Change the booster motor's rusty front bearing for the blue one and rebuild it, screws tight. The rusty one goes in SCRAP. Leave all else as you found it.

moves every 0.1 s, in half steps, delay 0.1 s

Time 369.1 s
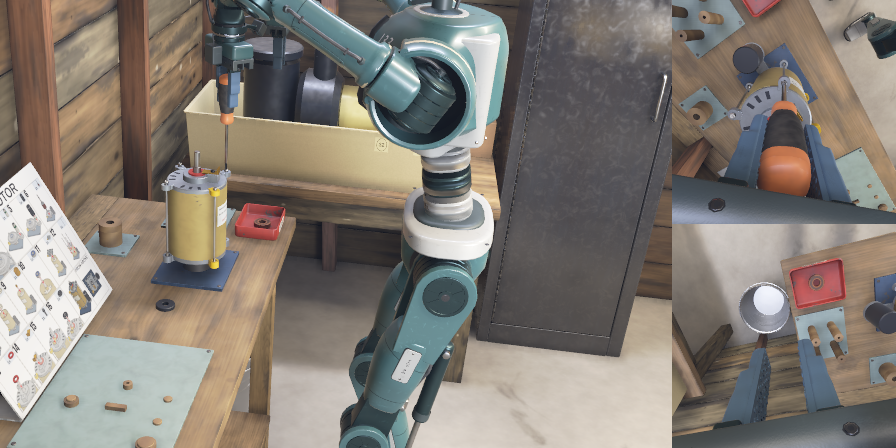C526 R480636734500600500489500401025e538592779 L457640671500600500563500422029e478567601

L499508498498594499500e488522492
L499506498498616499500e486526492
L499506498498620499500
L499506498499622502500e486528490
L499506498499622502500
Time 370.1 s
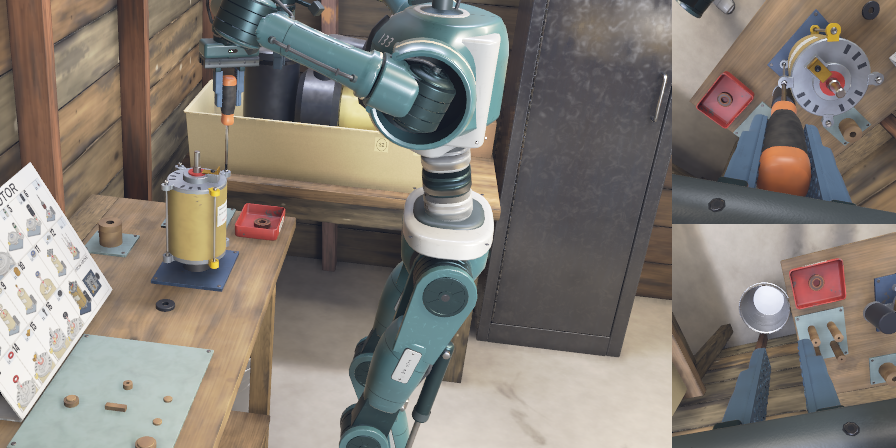C526 R480636734500600500489500401025e538592779 L457641670500600501405500470029e472578597

L496506499499622502500e492522498
L496506499498624501500
L496506499498622501500e496516501
L496504499499622502500
L496504499499620502500
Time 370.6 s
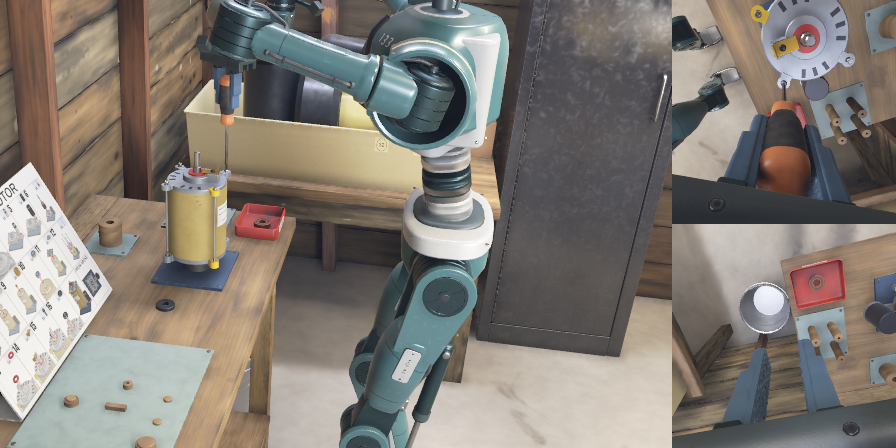C526 R480636734500600500489500401025e538592779 L457641670501600501429500571029e471583596

L496504499499622502500e496516501
L496504499499622502500
L498504499499622502500e497512503
L498504501499622502500
L498504501499620502500
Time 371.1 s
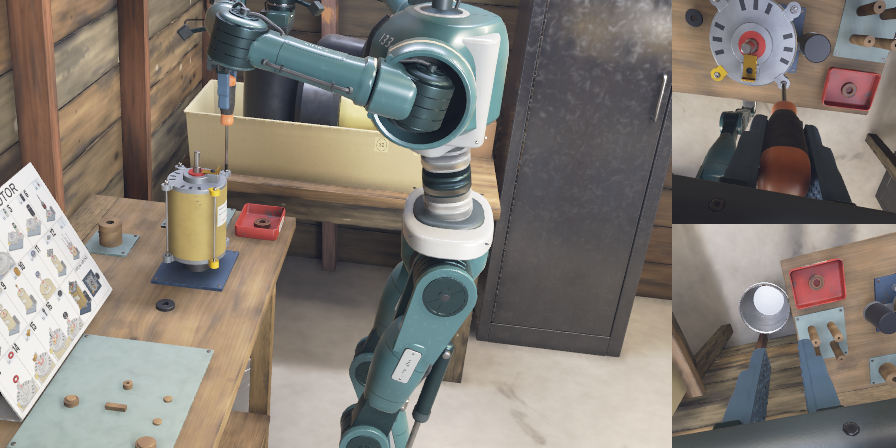C526 R480636734500600500489500401025e538592779 L457641670501600500529499596029e470587596

L498504501499614502500e498512499
L498504499499574502500
L498504499499530502500
hold
hold
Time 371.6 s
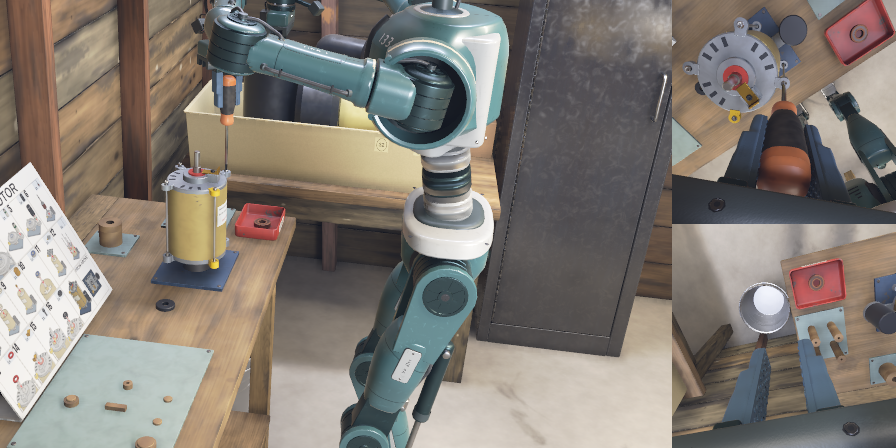C526 R480636734500600500489500401025e538592779 L457641670501600500581499558029e469589597

L498494499
L498484499499492502500
L498474499499452502500
L500474500500410500500e506476500
L501476498500386500500e507472498
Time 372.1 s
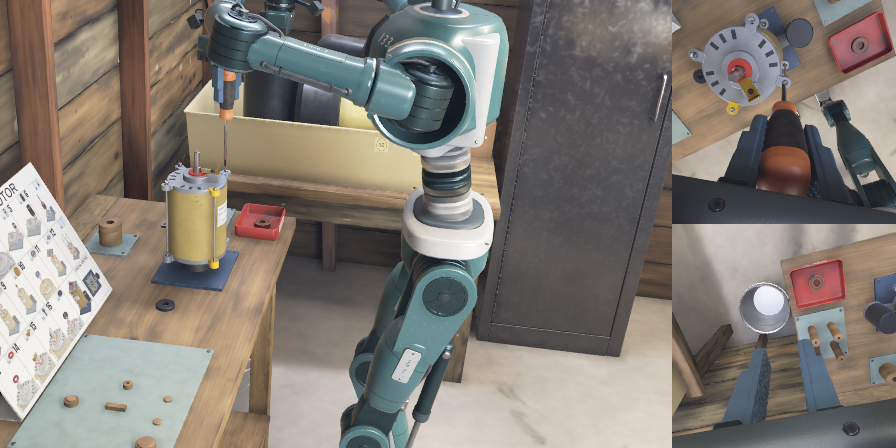C526 R480636734500600500489500401025e538592779 L457637670501600500566500575029e470588597

L501476498500380500500e507472498
L496476499500380500500e509470498
L492476500500380500500e508474500
L487478501500382500500e510474503
L483480501500382500500e509476505
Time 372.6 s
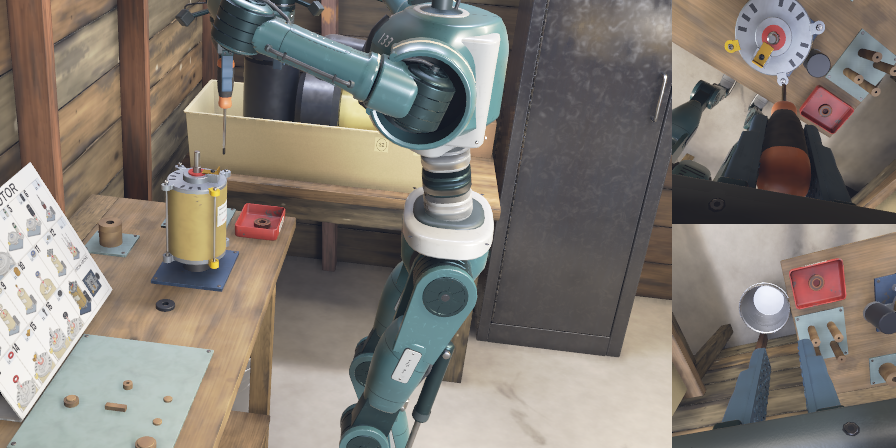C526 R480636734500600500489500401025e538592779 L456631670500600500464500593029e472581597

L476488504502380501500e508482508
L472494504502380501500e506488510
L470500504500382500500e506488514
L467500505500380500500e507488519
L465500505500380500500e507490521
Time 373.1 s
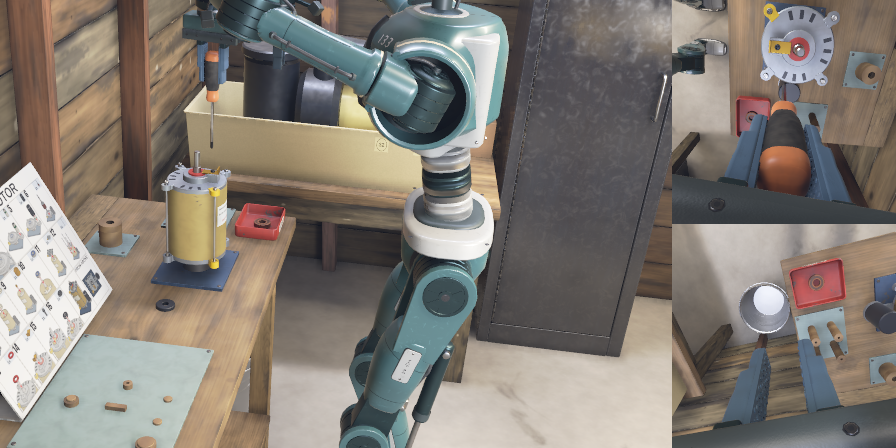C526 R480636734500600500489500401025e538592779 L449629671500600500401500512029e474576599

L463498504500380500500e507492521
L463498506500382500500e508494523
L465500507501380502500e507494525
L467500505499382502500e507496525
L472500504500382500500e507498525
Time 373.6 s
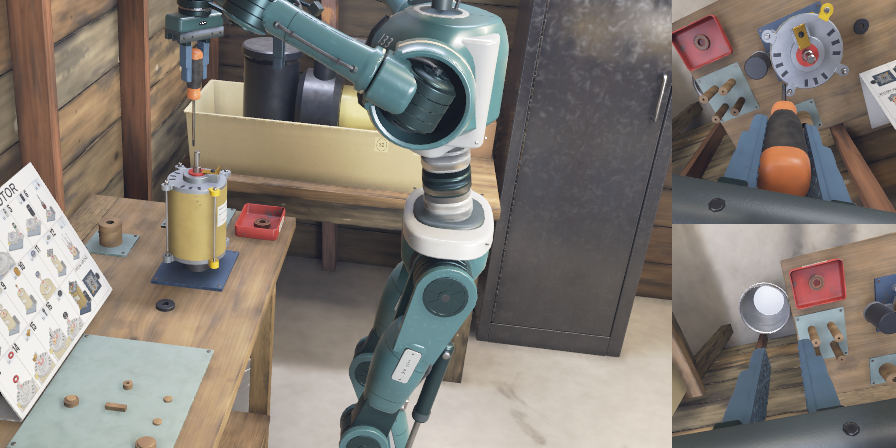C526 R480636734500600500489500401025e538592779 L439629672499600500444499417029e475574605

L474504505502382501500e506500524
L478508504502380501500e505500520
L482510503500380500500e505502518
L489510501500380500500e504500516
L494510500500382500500e506496510
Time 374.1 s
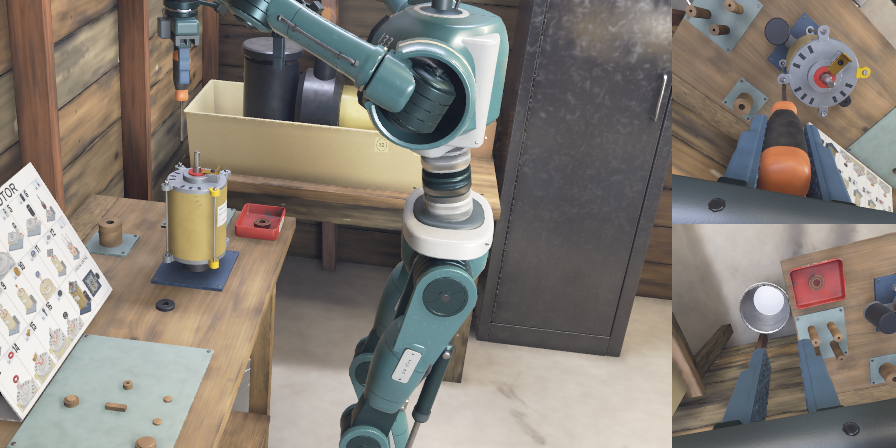C526 R480636734500600500489500401025e538592779 L433631673500600499547499412029e477574612

L498510501499382502500e506492508
L500510500500380500500e505492505
L500510500500388500500e505494505
L498506499500428500500e503496503
L500502500
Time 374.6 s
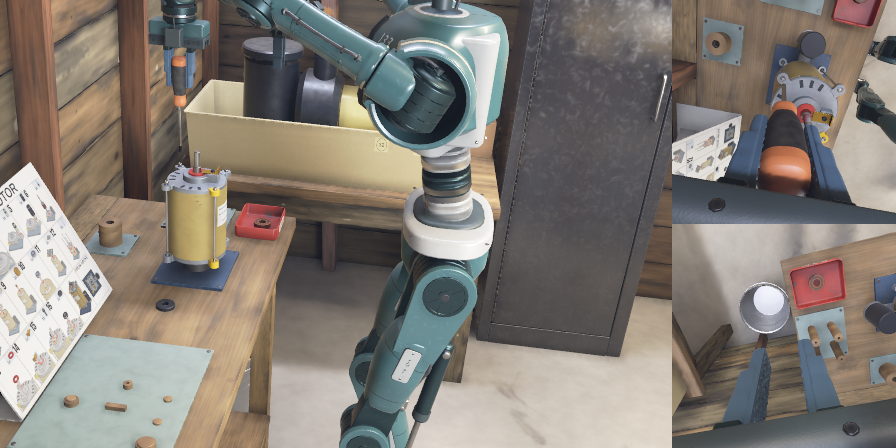C526 R480636734500600500489500401025e538592779 L433633673500600499600500494029e478573614

L500500500500496500500
hold
hold
L500514500
L500526500
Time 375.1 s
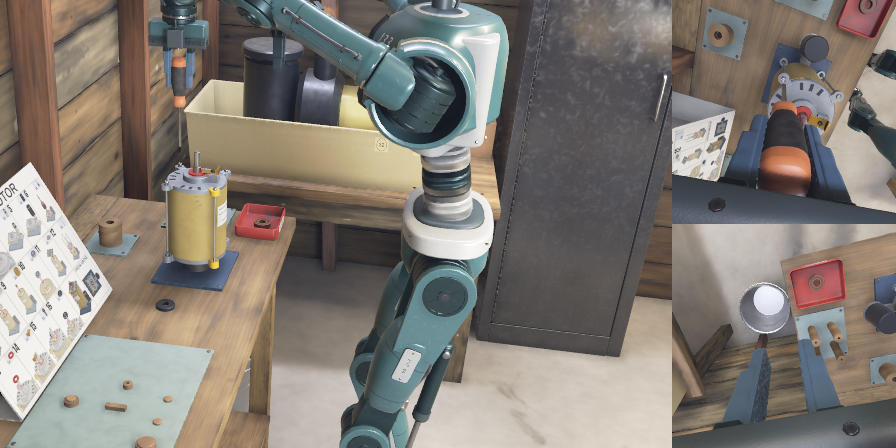C526 R480636734500600500489500401025e538592779 L433634673500600499600500499029e478573614

L500528500
L500520500
L500516500
L500514500500508500500
L500510500500548500500
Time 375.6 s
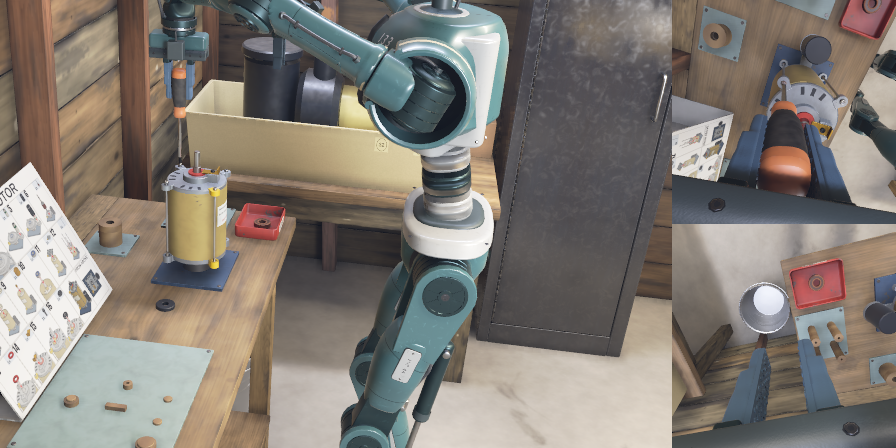C526 R480636734500600500489500401025e538592779 L433640673500600499600500499029e477575614

L502508501500592500500e495510495
L500508500500616500500e494512492
L500508500501622498500e492514492
L500506500501624498500e492514492
L500506500500624500500
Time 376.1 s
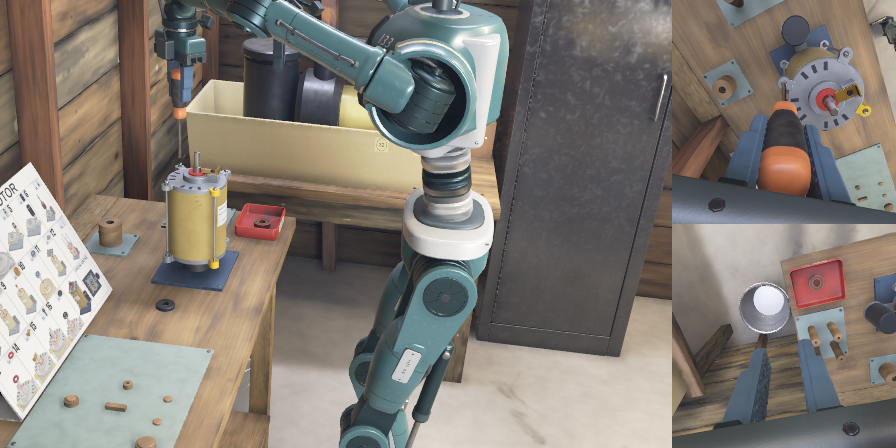C526 R480636734499600500489500401025e538592779 L433640673500600499563500423029e476577612

L500506500500624500500
L500506500500622500500e492512492
L500506500500622500500
L500506500500624500500
L498504499500622500500e493514494
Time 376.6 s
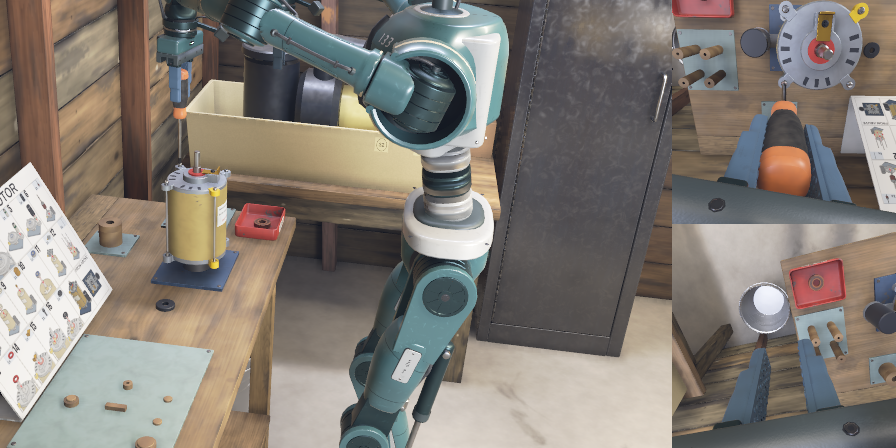C526 R480636733500600500489500401025e538592779 L433640673499600500459499409029e474580610

L498504499500622500500
L498504499500624500500e495512495
L498504499500622500500
L498504499500622500500e497510497
L498504499500622500500
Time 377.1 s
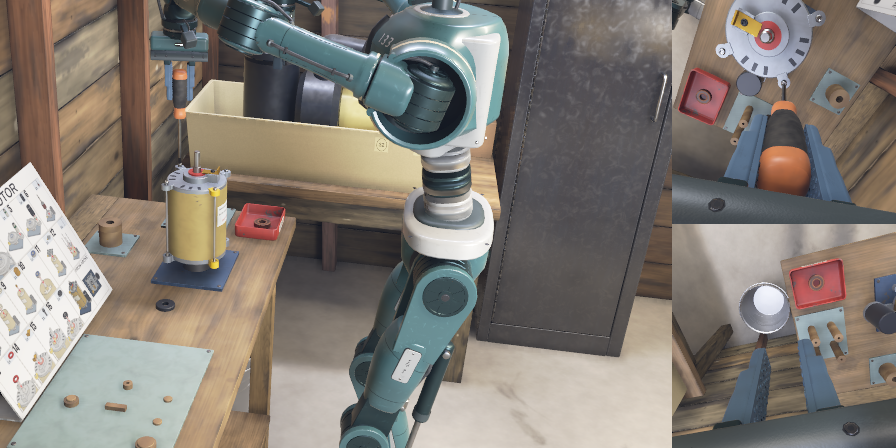C526 R480636734500600500489500401025e538592779 L433640672500600500400500495029e473584609

L498504501500622500500
L498504501500622500500e498512499
L499504502499624502500
L499504502499622502500e500504500
L498504501500622500500
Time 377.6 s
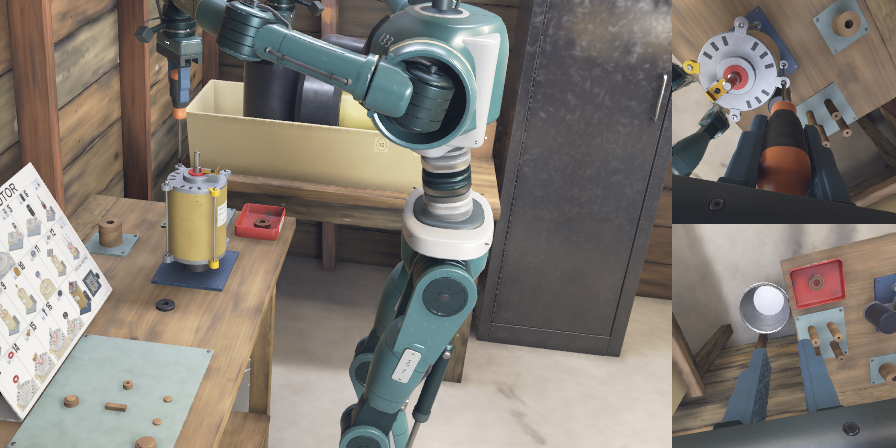C526 R480636734500600500489500401025e538592779 L433640673500600500451500587029e472587609

L498504501500622500500
L499504502500622500500e500506500
L499504502502616501500
L499504502502574501500
L499504502500530500500
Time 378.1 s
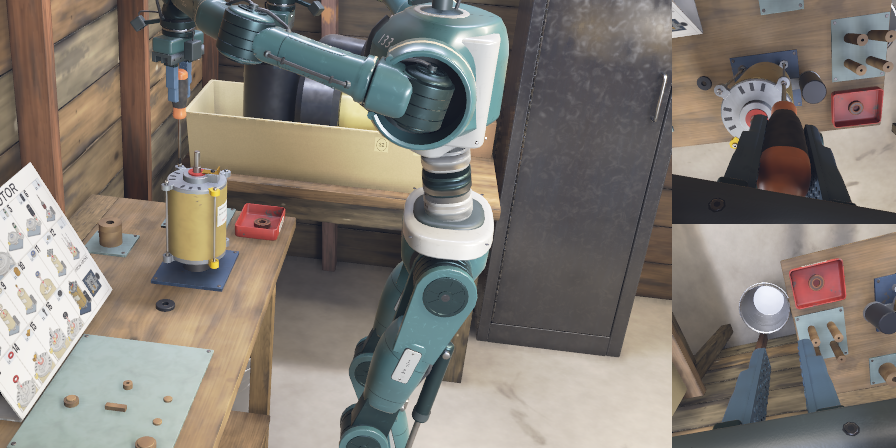C526 R480636733500600500489500401025e538592779 L433640673501600500550500586029e472588609

hold
hold
L500494500
L500484500502492501500
L498484499502452501500
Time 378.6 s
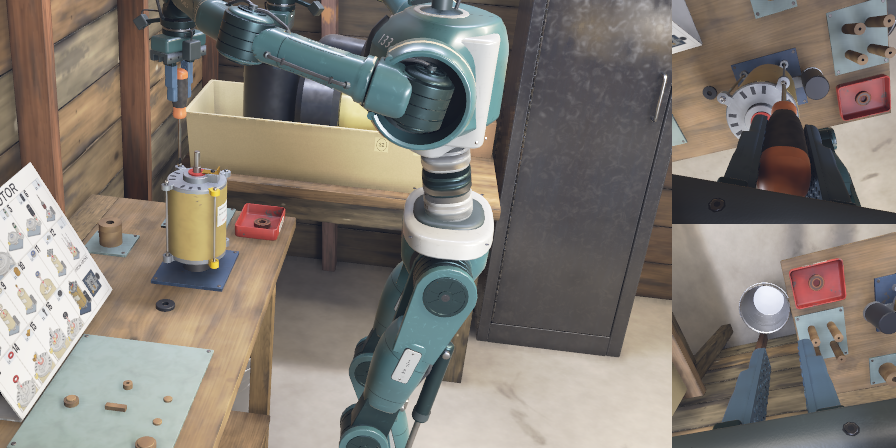C526 R480636734500600500489500401025e538592779 L432640673501600499555500584029e472589610

L501492498500408500500e502490499
L501498498500386500500e502488499
L500500500500382500500
L500500500500380500500
L502500501501380498500e502490499
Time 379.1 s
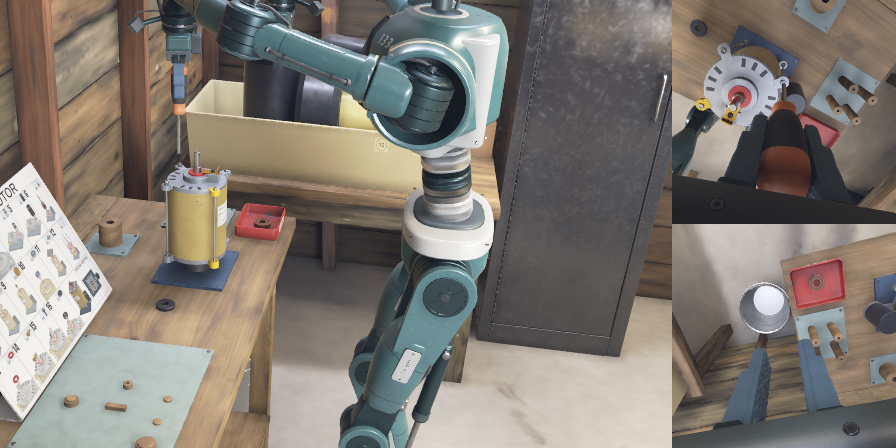C526 R480636734500600500489500401025e538592779 L432638673500600500471500596029e472586609

L502500499500380500500
L501498498500380500500
L500500500500380500500e504490499
L500500500500380500500
L502500501500380500500e506486502
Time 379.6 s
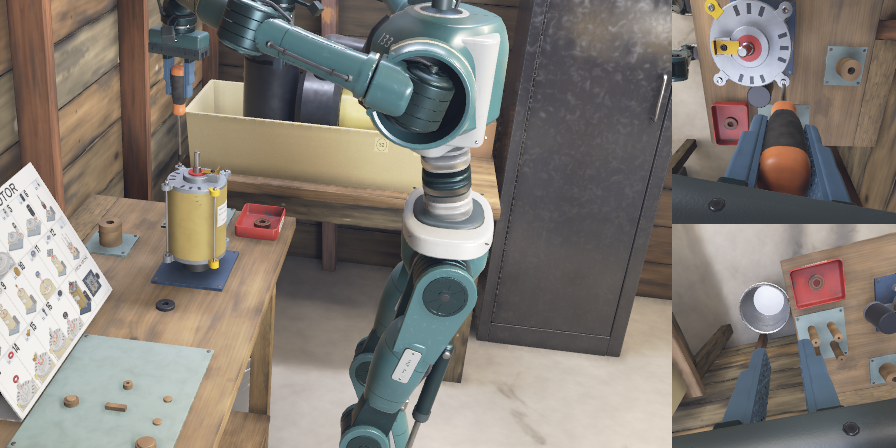C526 R480636734500600500489500401025e538592779 L432638672500600500402500519029e473584609

L502500501500382500500
L502498501500380500500e505486504
L502498501500380500500
L500500500502380501500e505486504
L500502500502382501500
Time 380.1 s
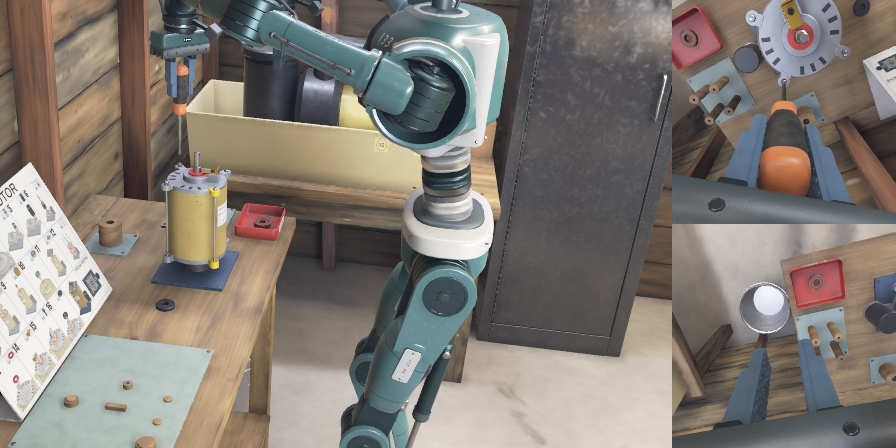C526 R480636734500600500489500401025e538592779 L433638673499600500438499422029e474581609

L499500502500382500500
L501502502501380498500e506490510
L499504502500380500500
L498502499500380500500
L498502499500380500500e507490506
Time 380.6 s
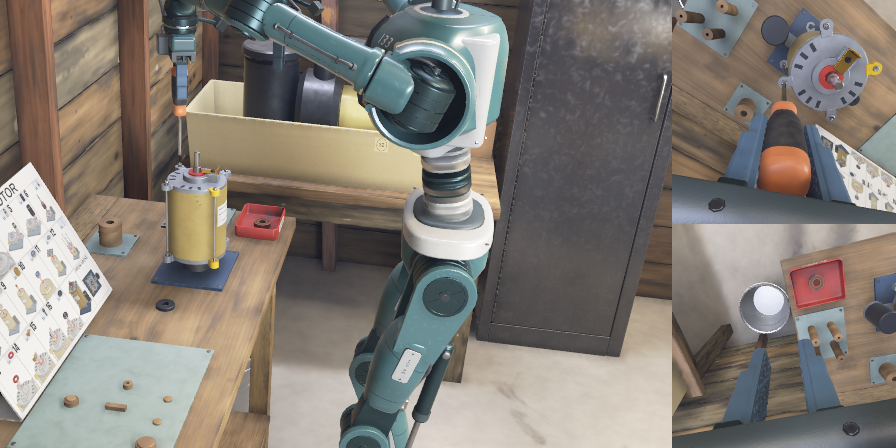C526 R480636734500600500489500401025e538592779 L433639673500600499540499408029e475578611

L500502500500388500500
L500508500500430500500
L500512500500480500500
L500510500500544500500e499504498
L502506501500592500500e497506495
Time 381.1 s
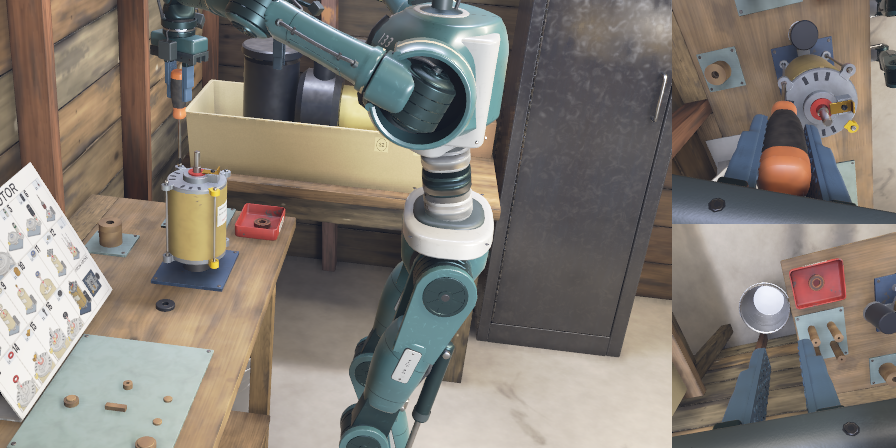C526 R480636734500600500489500401025e538592779 L433640673500600499584500446029e476577612

L502506501500616500500
L500506500500620500500
L501506498500622500500e492510492
L499506498500622500500
L498506499500622500500
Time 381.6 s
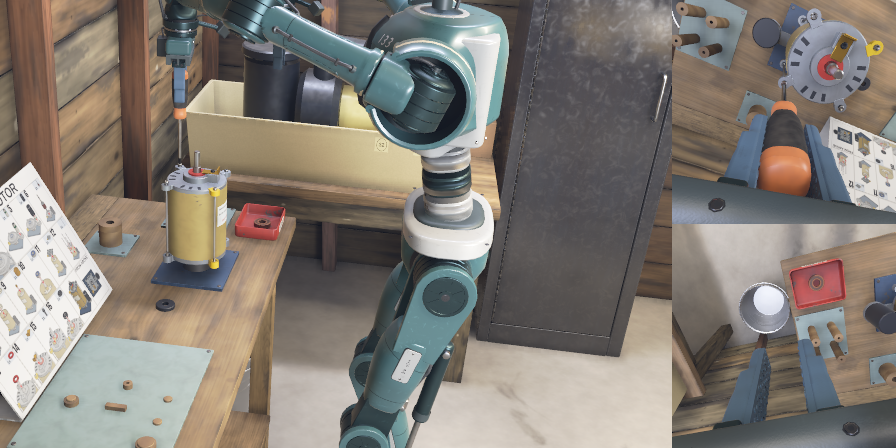C526 R480636733500600500489500401025e538592779 L433640673499600500497500400029e475579611

L498506499500622500500e493514494
L498506499500622500500
L498506499500622500500
L498506499500622500500e495510495
L498506499500622500500
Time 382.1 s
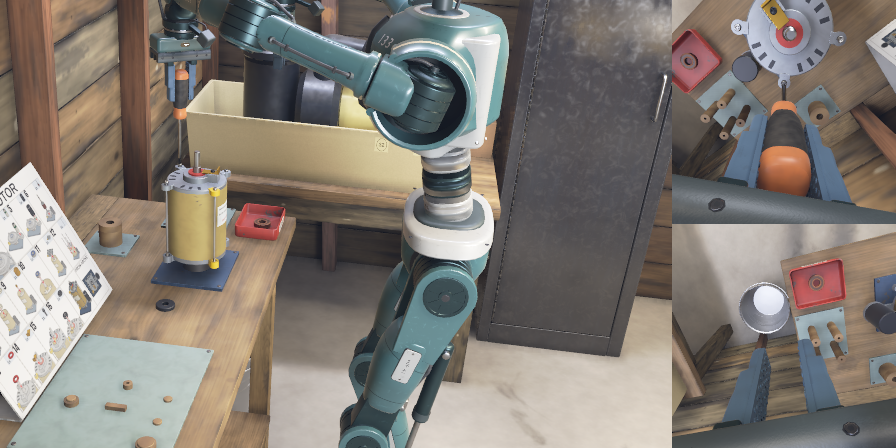C526 R480636734500600500489500401025e538592779 L433640673499600500410499456029e473583609

L498504499500622500500
L498504499500622500500e494514498
L498504499500622500500
L499504502500622500500
L498504501500622500500e499508502
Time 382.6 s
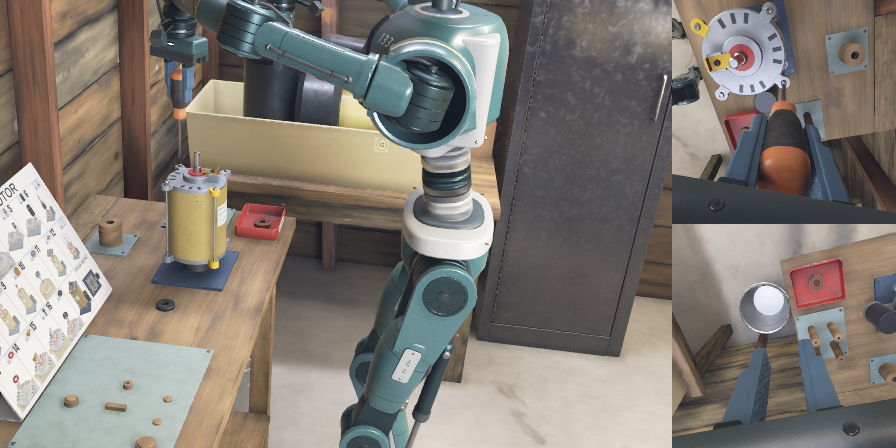C526 R480636734500600500489500401025e538592779 L433640672500600500419500559029e472585608

L498504501500622500500
L499504502500622500500
L499504502502622501500e498508499
L499504502502622501500
L499504502502614501500
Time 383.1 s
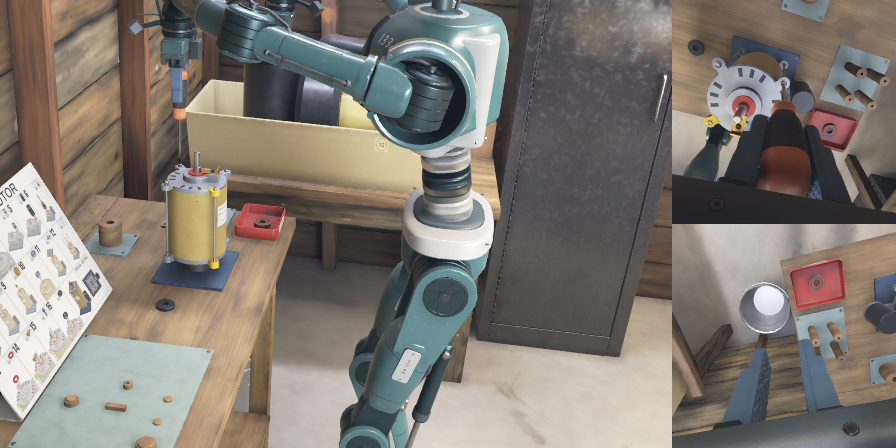C526 R480636734500600500489500401025e538592779 L432640673501600500515500599029e472588609

L499504502500574500500
hold
L500504500502506501500
hold
hold
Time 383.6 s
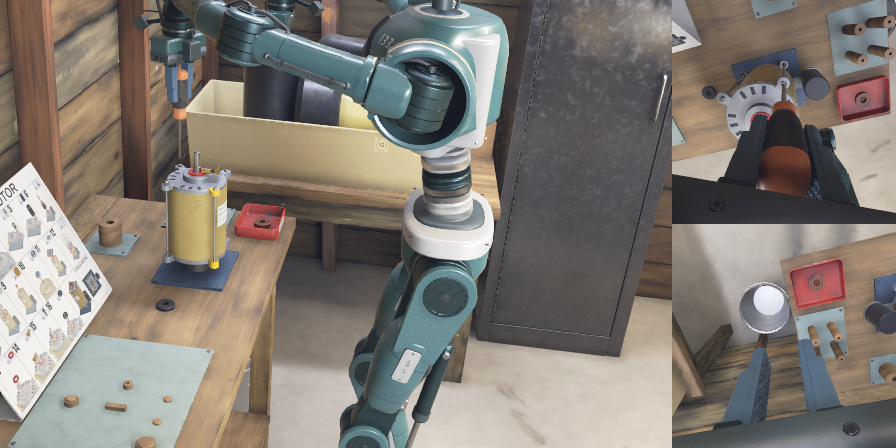C526 R480636734500600500489500401025e538592779 L433640673501600500555500584029e472589609

L498494501
L499484502500494500500
L499484502500454500500e506482502
L500492500500408500500
L501498498500384500500
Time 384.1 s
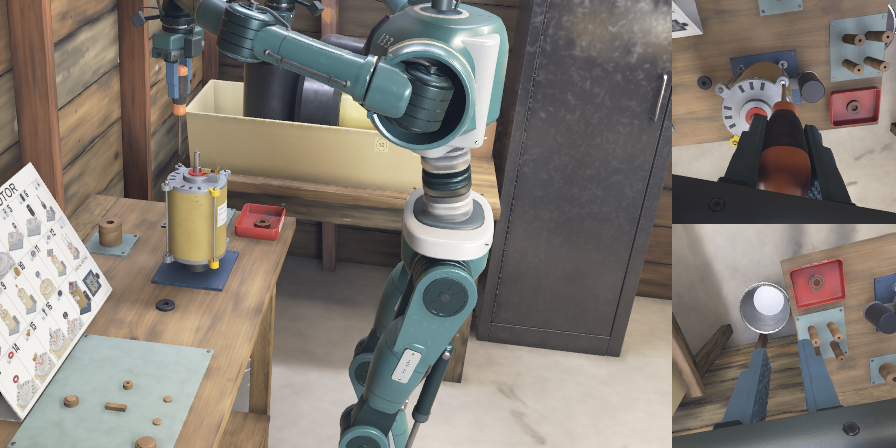C526 R480636734500600500489500401025e538592779 L432638673501600500535500594029e472587609

L501500498500380500500
L501500498500380500500e501492496
L501500498500380500500
L500500500500382500500e504486499
L500500500500382500500
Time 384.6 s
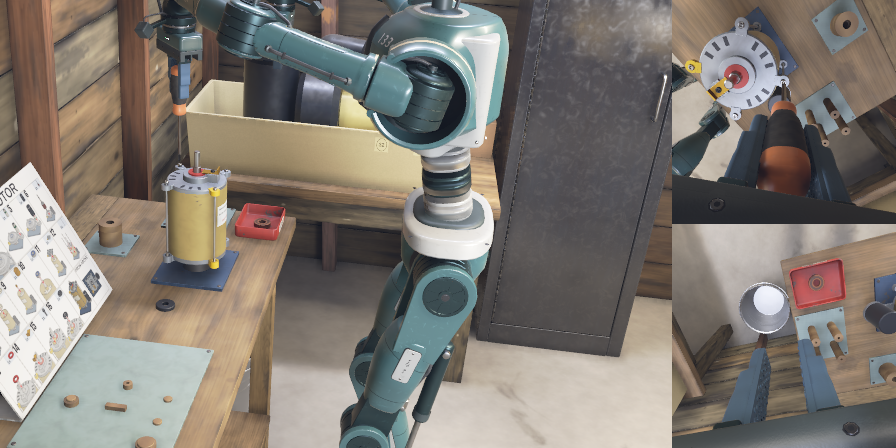C526 R480636734500600500489500401025e538592779 L433638673500600500433500575029e472586609

L502500501500380500500
L502500501500380500500e506486500
L500500500500380500500
L502498501500380500500
L502498501502380501500e504486501
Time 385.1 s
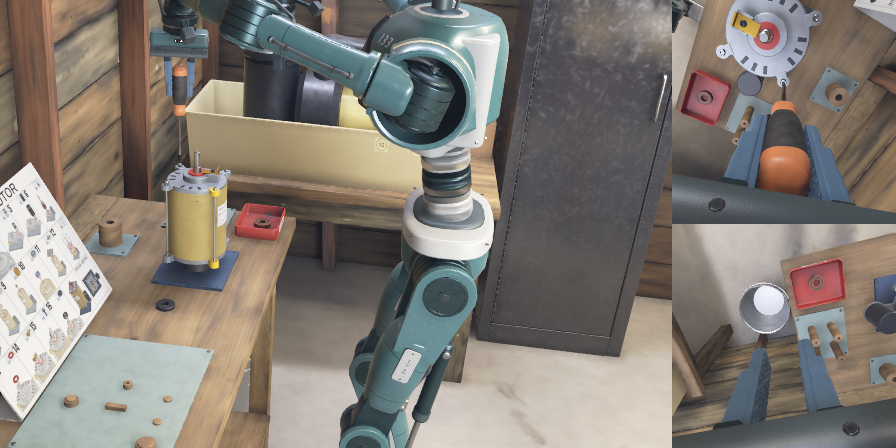C526 R480636734500600500489500401025e538592779 L433638673499600500403499476029e473582609

L500500500502382501500
L500500500501382498500
L500500500501382498500e507488506
L500502500500380500500
L500502500500380500500
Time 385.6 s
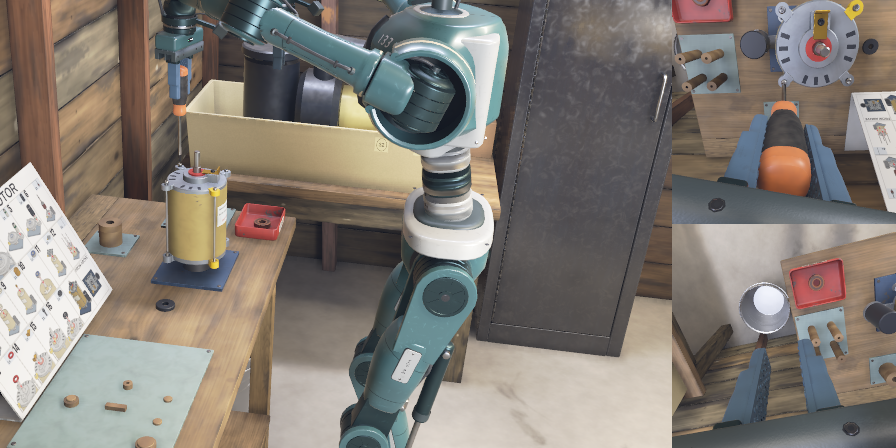C526 R480636734500600500489500401025e538592779 L433638673500600500476500403029e474580610

L502502501500380500500e506490508
L499502502500380500500
L499502502500380500500
L498504499500388500500e506488508
L500508500500430500500
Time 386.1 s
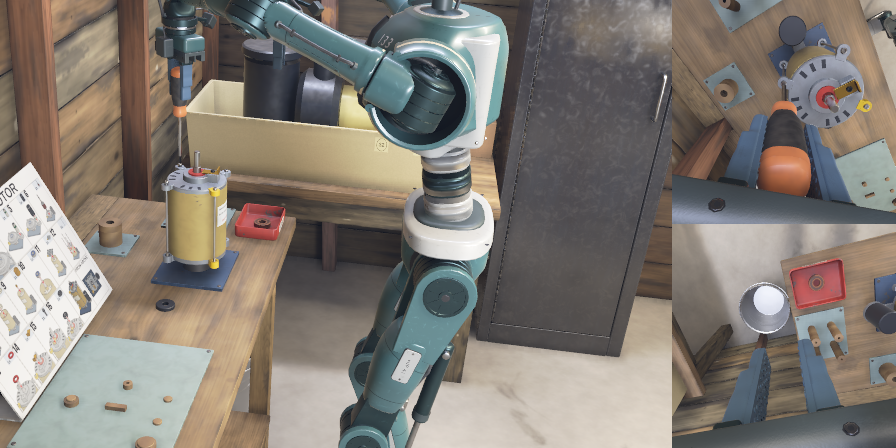C526 R480636734500600500489500401025e538592779 L433639673500600499575499433029e476578612

L500512500499480502500
L502510501500544500500
L500506500500592500500
L501506498500616500500e492512492
L501506498500620500500
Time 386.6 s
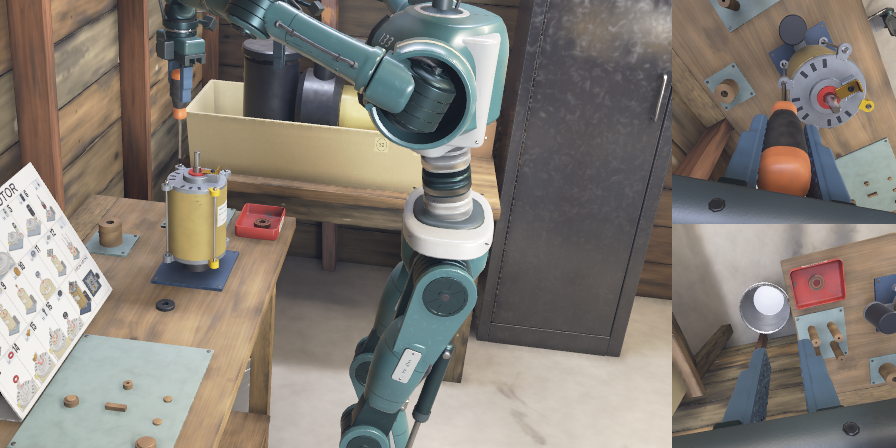C526 R480636734500600500489500401025e538592779 L433640673499600499559500419029e475578612

L500506500500622500500
L498506499500624500500e491514493
L498506499501624498500
L498506499500622500500e493512494
L500506500500620500500
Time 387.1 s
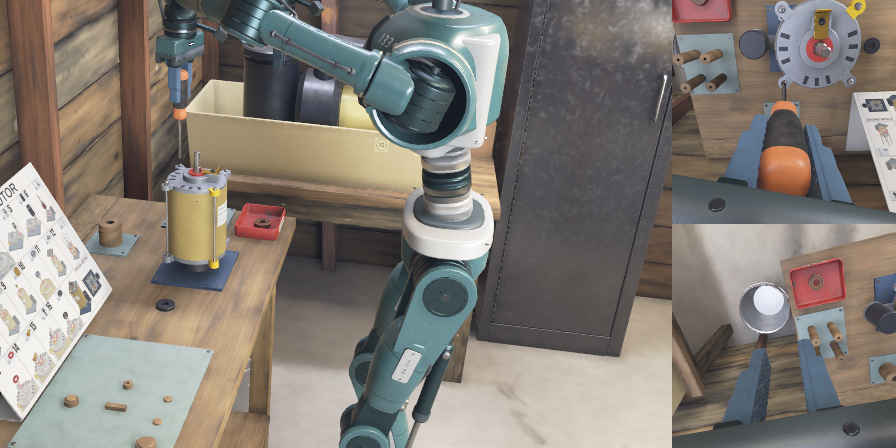C526 R480636733500600500489500401025e538592779 L433640673499600500455500411029e474581610

L498506499500622500500
L498506499500622500500e495512495
L498506499500622500500
L498506499500622500500
L498506499500622500500e495514496
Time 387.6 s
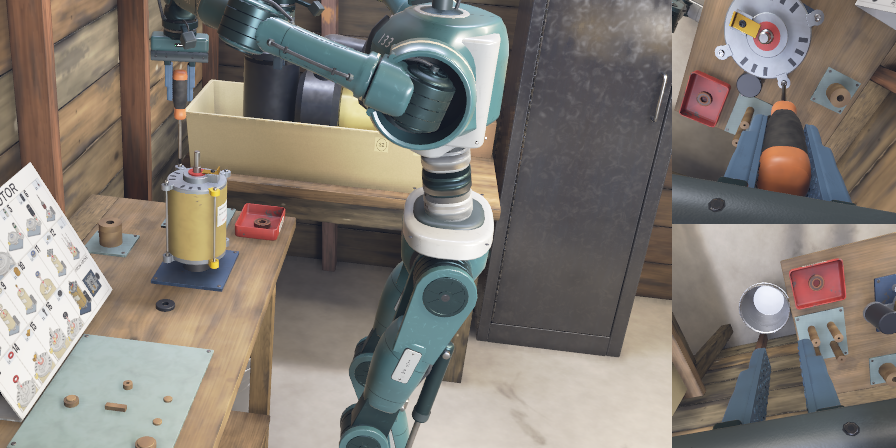C526 R480636734500600500489500401025e538592779 L433640673499600500400499497029e473584609

L498506499500622500500
L498504501500622500500e498510499
L498504501500622500500
L498504501500622500500e500506500
L499504502500622500500
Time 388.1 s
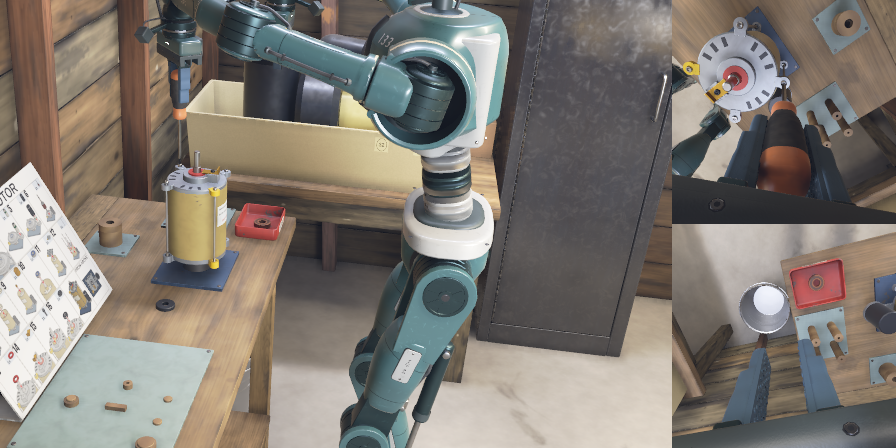C526 R480636734500600500489500401025e538592779 L433640673500600500452500588029e472587609

L499504502500622500500
L499504502502622501500e496510499
L498504499502614501500
L498504499502572501500
L498504501500530500500
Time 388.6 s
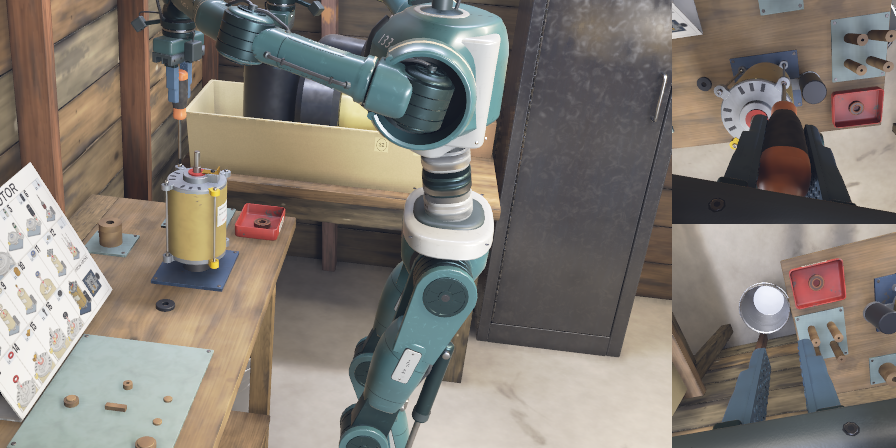C526 R480636733500600500489500401025e538592779 L433641673500600500550500586029e472588609

hold
hold
L500494500
L500484500502492501500
L498484499502452501500
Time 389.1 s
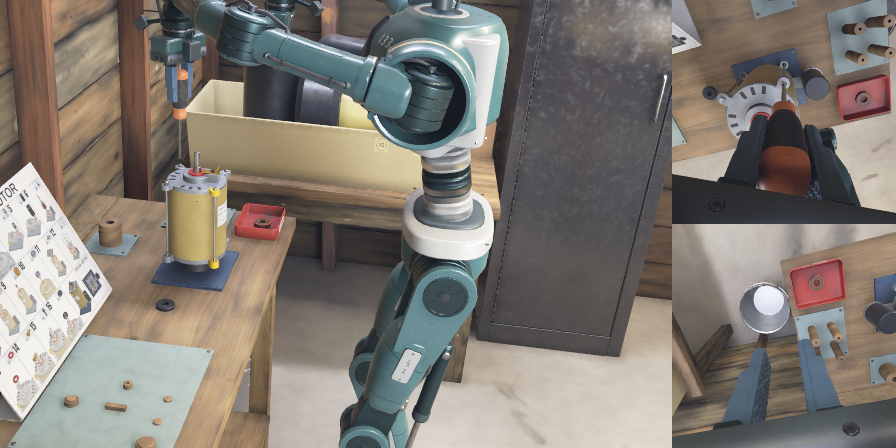C526 R480636734500600500489500401025e538592779 L433640673501600499555500584029e472589609

L501494498500408500500e502488499
L501500498500386500500
L500500500500382500500
L500498500501380498500e502492499
L500498500501380498500
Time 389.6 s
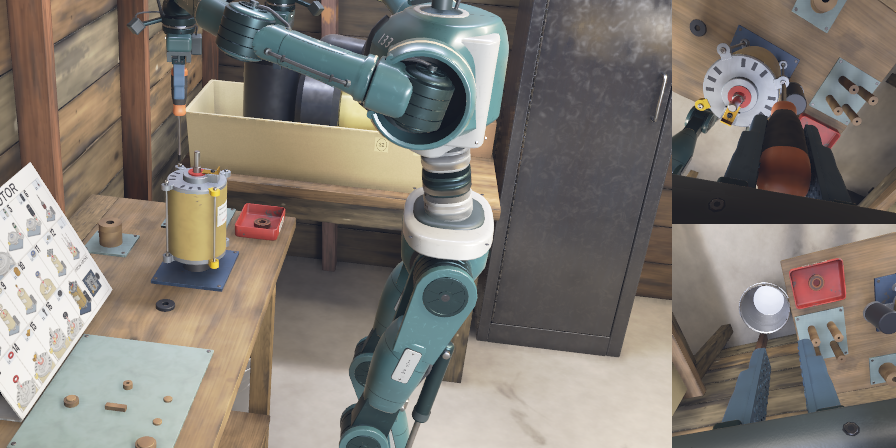C526 R480636734500600500489500401025e538592779 L432639673500600500472500596029e472587609

L501500498500380500500e502486499
L502502499500380500500
L502500501500380500500
L500498500500380500500e505486504
L500498500500382500500
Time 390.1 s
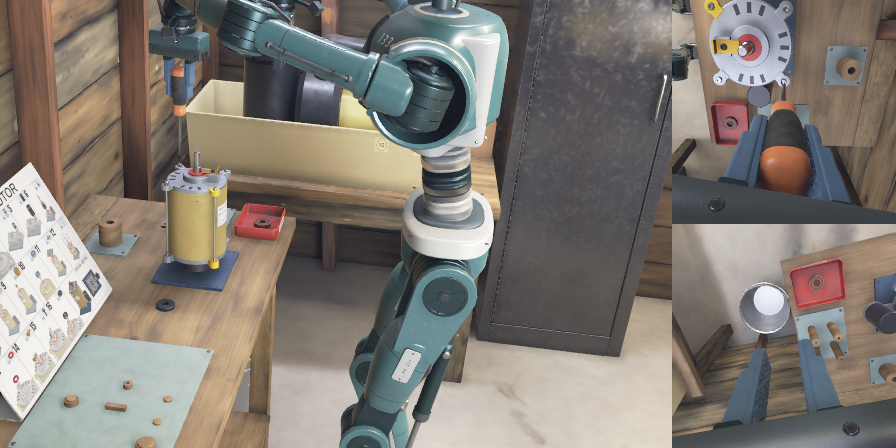C526 R480636734500600500489500401025e538592779 L433639673500600501402500519029e472584608

L502498501500380500500
L502500501500382500500e505488504
L500500500500380500500
L500500500500380500500
L500502500502380501500e505486505
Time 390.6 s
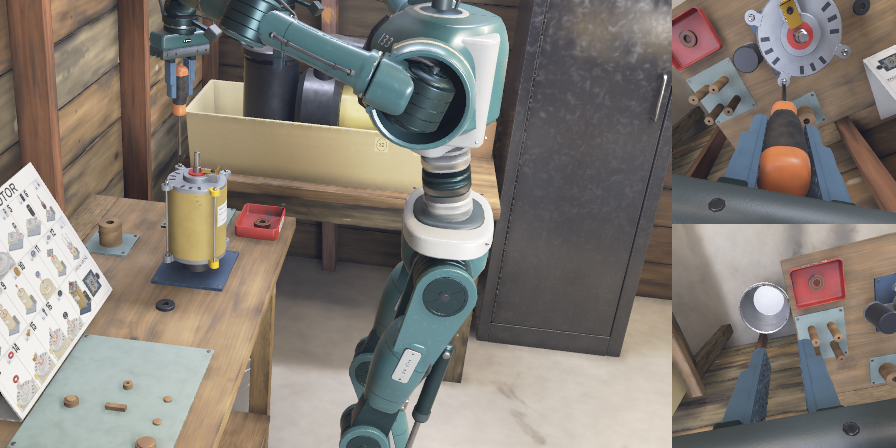C526 R480636734500600500489500401025e538592779 L433638673499600500437499422029e474581610

L500502500502380501500
L502500501500380500500
L501502502501380498500e506492510
L499502502500382500500
L498502499500382500500e508486508
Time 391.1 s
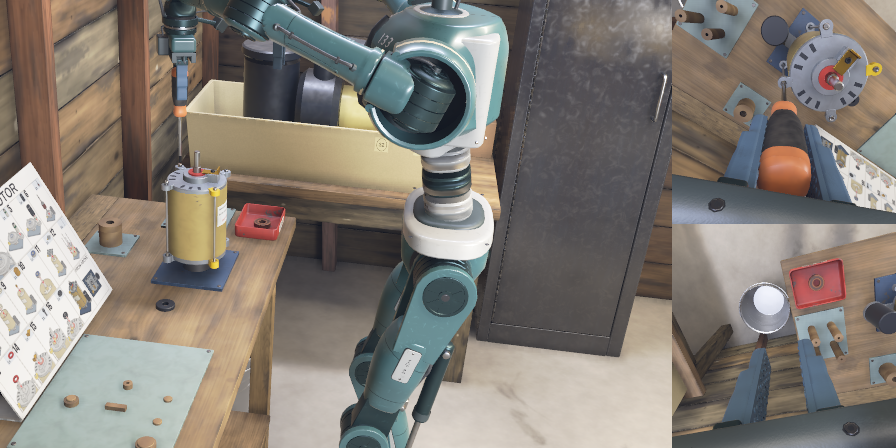C526 R480636734500600500489500401025e538592779 L433639673500600499540499408029e475578611

L500504500500388500500
L500508500500428500500
L500512500500480500500
L500510500500544500500
L500506500500592500500e493512494
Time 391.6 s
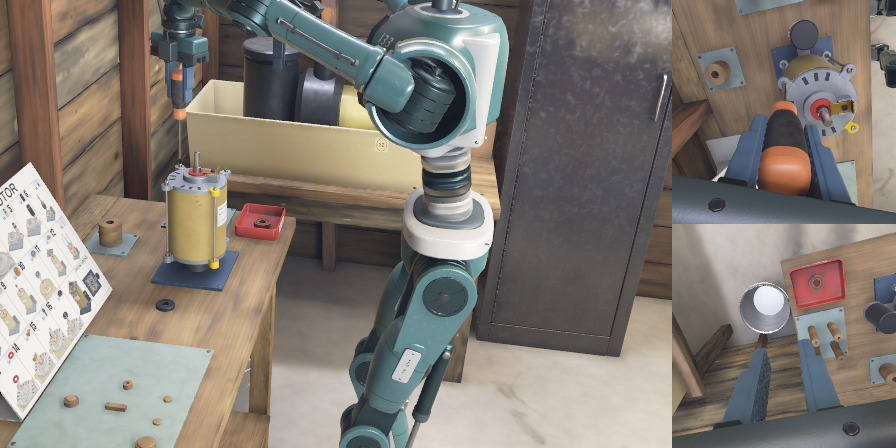C526 R480636734500600500489500401025e538592779 L433640673500600499584500446029e476577613

L500506500500616500500
L500506500500622500500e494510490
L501506498500624500500
L500506500500622500500
L498506499500622500500e494512492
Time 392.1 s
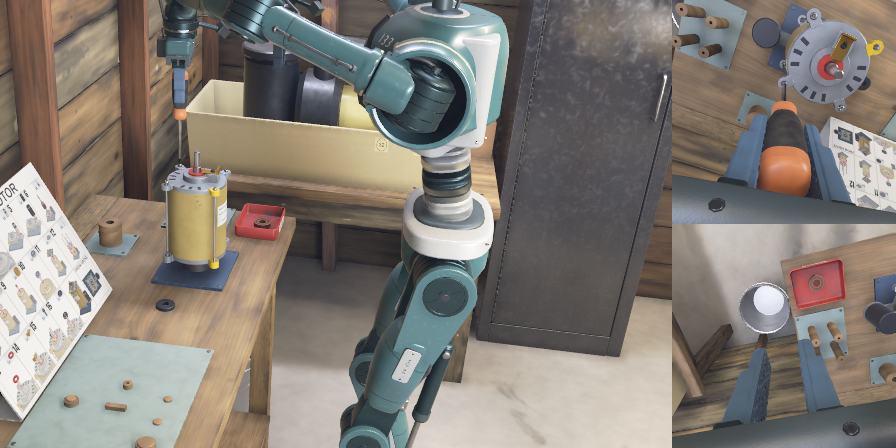C526 R480636734500600500489500401025e538592779 L433640673499600499497499400029e475579611

L498506499500622500500
L498506499500622500500
L498506499500622500500e493514494
L498506499500622500500
L498506499500622500500e495512496
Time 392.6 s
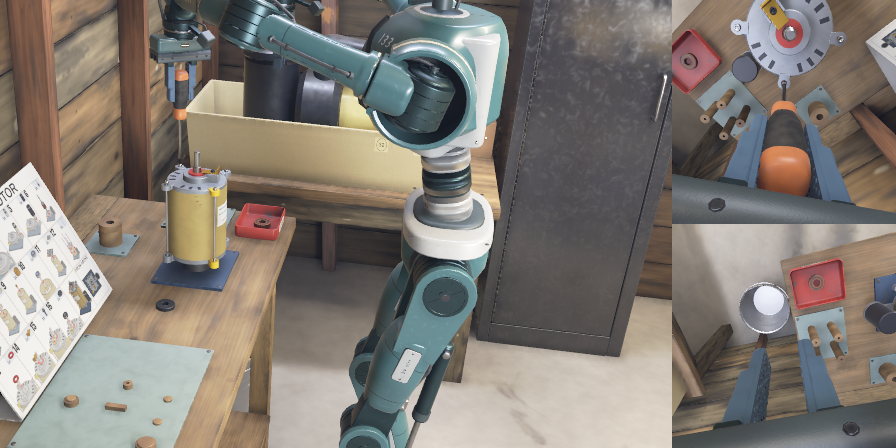C526 R480636734500600500489500401025e538592779 L433640673499600500410499456029e473583609

L498506499500622500500
L498506499500622500500
L498506501500622500500e498510499
L498506501500622500500
L499506502500622500500
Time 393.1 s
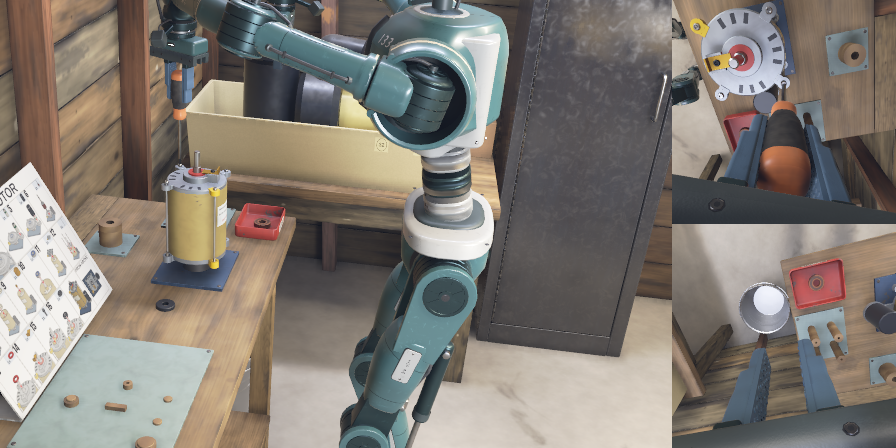C526 R480636733500600500489500401025e538592779 L433641672500600500419500559029e472585608

L499506502500622500500e498510499
L498504501500622500500
L498504501500622500500
L499504502500622500500e498512499
L500504500502614501500
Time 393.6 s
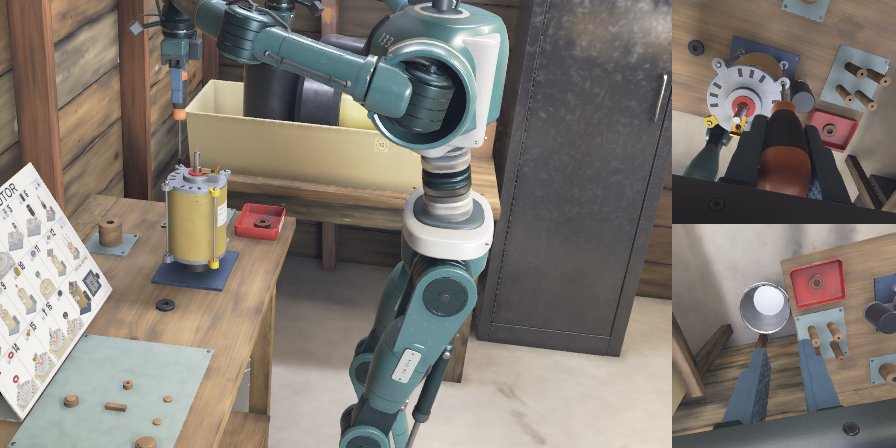C526 R480636734500600500489500401025e538592779 L432641673501600500514500599029e472588609

L500504500502574501500
L498504499500530500500
hold
L499504502500502500500
hold
